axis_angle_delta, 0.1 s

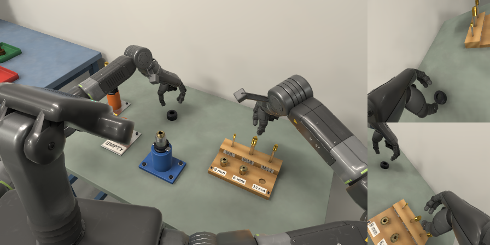R 490 -361 167, 0 1 -100, 100 0 0, 23, tips 15 28 124, 24 65 125, 6 65 125, -10 40 66, -21 39 59. L 670 -68 85, -1 0 -100, -50 87 1, 48, tips 15 -15 125, 24 -78 126, 6 -78 125, -10 -40 66, -21 -39 59. Camera -98 -203 710, 72 8 -69, 13 -99 2

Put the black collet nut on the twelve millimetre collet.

right position: 0.1 -0.1 -0.8; rotation: -0.85 -0.40 -0.35 0.2; thumb: 0.0 0.0 0.0; index: 0.0 -0.1 0.0; middle: 0.0 0.0 0.0; ring: 0.0 -0.1 0.0; little: -0.1 0.0 -0.1
left position: 0.1 0.0 -0.7; rotation: -0.29 -0.92 0.25 0.4; gripper: 4.8; thumb: 0.0 0.0 0.0; index: 0.0 0.0 0.0; middle: 0.0 0.0 0.0; ring: 0.0 0.0 0.0; little: -0.1 -0.1 -0.1
